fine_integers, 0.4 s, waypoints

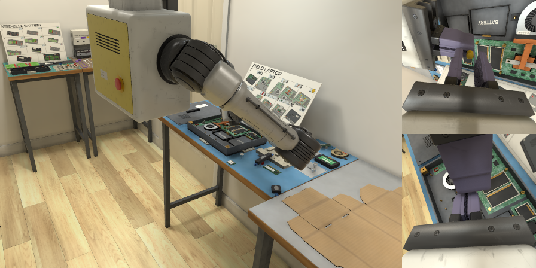R 438 53 108, 36 79 -50, 91 -42 0, 2. L 457 71 136, -21 -46 -86, 36 79 -50, 22. Base. Camera -433 -840 624, 57 70 -44, 79 -62 3
43789,5322,10817,-19645,-12593,-11336,244,45721,7089,13641,-6215,-28634,7715,2240,0,0,0

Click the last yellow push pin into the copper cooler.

43792,5319,10821,-19671,-12573,-11311,0,45724,7090,13646,-6209,-28635,7716,40,4,-5,3
